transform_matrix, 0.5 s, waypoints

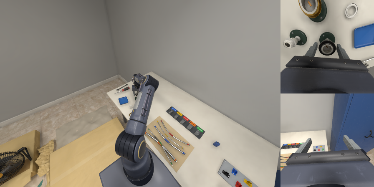R 247 -390 568, 93 -3 -37, 0 -100 9, 110. L 404 661 71, 0 0 -100, -82 57 0, 66. Base. Head 55 45. Camera 18 68 799, 41 58 -71, 82 -58 0
right matrix: 0.372 -0.001 0.928 0.247 0.079 -0.996 -0.033 -0.390 0.925 0.086 -0.371 0.568; gripper: 0.110
left matrix: -0.575 -0.818 -0.001 0.404 -0.818 0.575 -0.004 0.661 0.004 -0.001 -1.000 0.071; gripper: 0.066
base: 0.000 0.000 0.000
head: 0.957 0.786

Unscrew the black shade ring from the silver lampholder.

right matrix: 0.371 -0.001 0.929 0.247 0.079 -0.996 -0.033 -0.390 0.925 0.085 -0.369 0.568
left matrix: -0.974 0.224 0.001 0.404 0.224 0.974 -0.004 0.661 -0.002 -0.004 -1.000 0.071
head: 0.955 0.786
